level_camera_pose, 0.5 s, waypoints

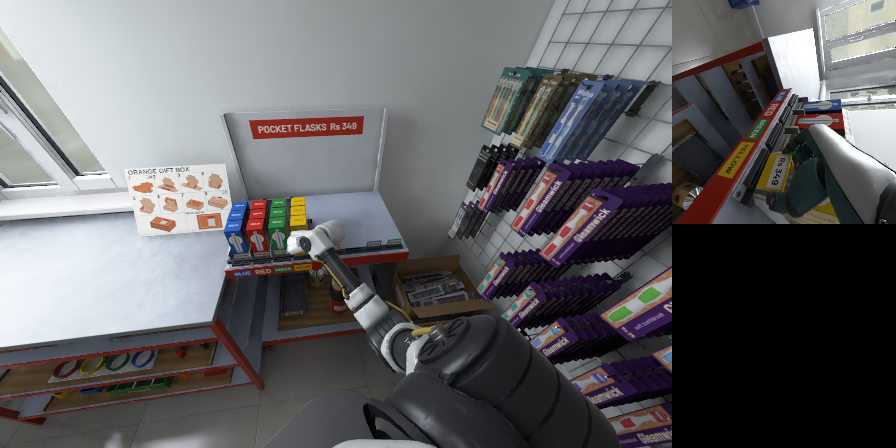R -130 615 570, -6 80 60, -99 2 -14, 36, tips 14 11 124, 15 80 126, 6 44 66, -10 42 59, -21 41 54. Base. Head -40 40. Camera 674, 0 65 76, 100 0 0
R468654393494580560401502486036t500500500i500500500m500500500r500500500l500500500 B500500500 E500500

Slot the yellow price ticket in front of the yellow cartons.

R467656393497580560401507486021t500506500i501494500l501500500 E505500
